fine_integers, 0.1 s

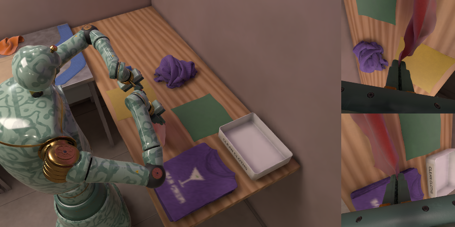R 482 -95 1016, 47 1 -88, 88 1 47, 3. L 474 131 1042, 47 20 -86, -88 8 -46, 2. Base. Camera 198 -813 1984, 27 58 -77, 89 -45 -3
48182,-9469,101572,19380,19639,4901,270,47363,13063,104188,-18320,18963,-2590,246,0,0,0

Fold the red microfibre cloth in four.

45873,-9086,103728,19439,19689,4774,412,44951,13522,106847,-18366,19074,-2365,22,-8,2,0
